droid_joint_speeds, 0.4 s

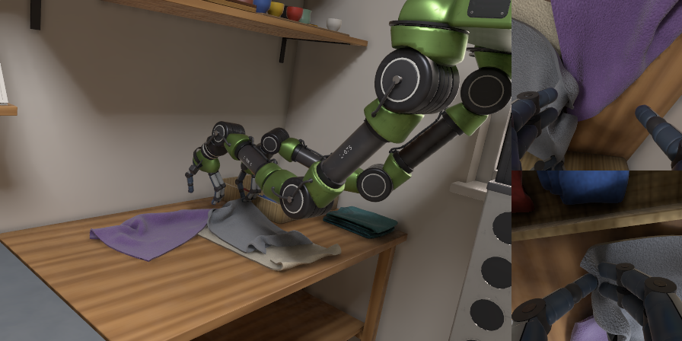R joints -16 31 75 -13 -63 -158, 716 -51 71, 9 6 -99, -99 6 -8, 0, tips 0 -8 142, 12 9 145, -12 9 145. L joints -8 31 79 -8 -64 -155, 737 122 98, 14 -16 -98, 97 23 10, 81, tips 0 50 146, 12 -49 147, -12 -49 147. Torso joints 588. Base. Camera -284 1087 533, 63 -74 -23, -73 -67 13

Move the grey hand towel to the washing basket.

[0.00, 0.00, 0.00, 0.00, 0.00, 0.00, 1.00, 0.000, 0.000, 0.000, 0.000, 0.000, 0.000, 0.000, 0.000, 0.000, -0.02, 0.10, -0.24, -0.08, 0.06, -0.03, 0.40, 0.000, -0.009, 0.000, 0.000, 0.008, 0.000, 0.000, 0.009, 0.000, 0.000, 0.000, 0.000, 0.000]
